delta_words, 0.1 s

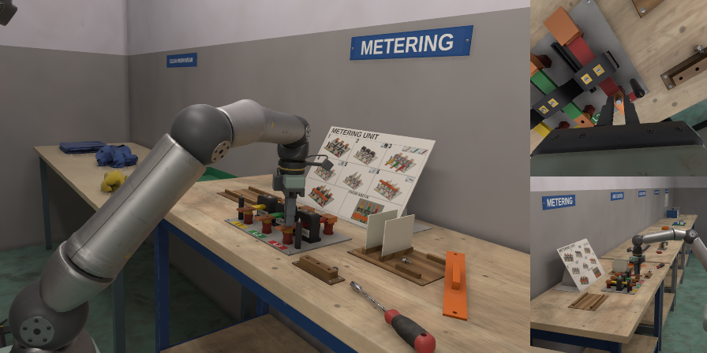R 74 318 994, 0 100 0, 11 0 -99, 17. Base. Camera 385, 1 21 98, 100 -4 0

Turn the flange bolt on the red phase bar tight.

R left 1 tipaway 0 close 17
